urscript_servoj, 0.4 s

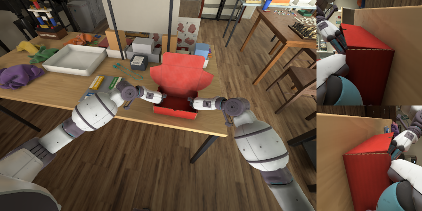R joints 39 33 -23 108 64 -52 -92, 717 -118 37, 76 13 -64, -16 99 1, 4, tips 20 48 151, 29 73 154, 6 72 153. L joints 44 41 -35 109 61 -44 -81, 717 127 30, 75 -7 -65, 11 99 2, 7, tips 21 -46 152, 29 -73 154, 6 -72 154. Torso joints 476. Base. Camera 187 15 630, 60 12 -79, 20 -98 0
servoj([0.6770, 0.5746, -0.4092, 1.8869, 1.1120, -0.9080, -1.6000]) # right
rq_move(247) # right
set_thumb([0.020, 0.048, 0.151]) # right
set_index([0.029, 0.073, 0.154]) # right
set_middle([0.006, 0.072, 0.153]) # right
servoj([0.7703, 0.7164, -0.6034, 1.8981, 1.0574, -0.7649, -1.4107]) # left
rq_move(241) # left
set_thumb([0.021, -0.046, 0.152]) # left
set_index([0.029, -0.073, 0.154]) # left
set_middle([0.006, -0.072, 0.154]) # left
set_torso([0.476])
set_base([0.000, 0.000, 0.0000])

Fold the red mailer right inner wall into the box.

servoj([0.6602, 0.5671, -0.4172, 1.8817, 1.0821, -0.8705, -1.6374]) # right
rq_move(255) # right
set_thumb([0.023, 0.056, 0.149]) # right
set_index([0.030, 0.066, 0.152]) # right
set_middle([0.006, 0.070, 0.153]) # right
servoj([0.7566, 0.7150, -0.6047, 1.8891, 1.0510, -0.7208, -1.4516]) # left
rq_move(255) # left
set_thumb([0.021, -0.048, 0.152]) # left
set_index([0.029, -0.071, 0.154]) # left
set_torso([0.474])
set_base([0.000, 0.000, 0.0002])
